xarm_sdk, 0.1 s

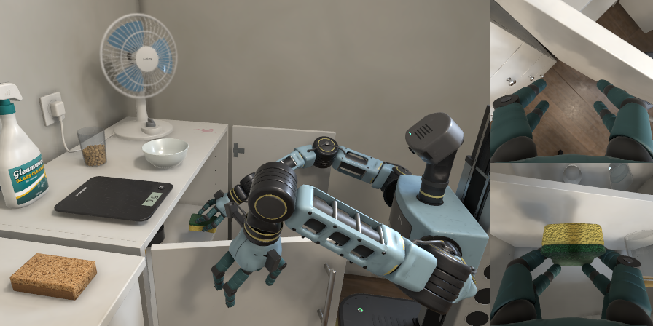R 732 -88 595, 76 12 -65, -15 99 0, 44, tips 19 -28 131, 19 32 132, -19 25 131, -19 -24 131. L 500 435 828, 19 -19 -96, -70 -72 0, 72, tips 19 44 131, 19 -44 131, -19 -44 131, -19 44 131. Camera 430 917 1280, 14 -90 -41, -99 -17 2
right.set_servo_cartesian([732.1, -87.7, 595.0, 179.9, 49.8, -171.4])
right.set_gripper_position(332)
right.move_thumb(18.6, -27.8, 131.4)
right.move_index(18.6, 32.1, 131.9)
right.move_middle(-18.6, 24.6, 131.0)
right.move_ring(-18.6, -24.3, 130.5)
left.set_servo_cartesian([499.8, 434.7, 828.1, 180.0, -15.7, -44.2])
left.set_gripper_position(545)
left.move_thumb(18.6, 44.1, 131.4)
left.move_index(18.6, -43.7, 130.8)
left.move_middle(-18.6, -43.7, 130.8)
left.move_ring(-18.6, 43.7, 130.8)

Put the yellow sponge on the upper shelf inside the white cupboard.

right.set_servo_cartesian([768.0, -117.2, 550.3, 180.0, 50.1, -171.3])
right.set_gripper_position(214)
right.move_thumb(18.6, -22.8, 131.1)
right.move_index(18.6, 24.8, 130.8)
right.move_middle(-18.6, 23.8, 131.0)
right.move_ring(-18.6, -24.6, 130.6)
left.set_servo_cartesian([499.7, 434.9, 827.8, 179.9, -15.7, -44.2])
left.set_gripper_position(547)
left.move_thumb(18.6, 44.3, 131.4)
left.move_index(18.6, -43.0, 131.6)
left.move_middle(-18.6, -43.0, 131.6)
left.move_ring(-18.6, 43.0, 131.6)
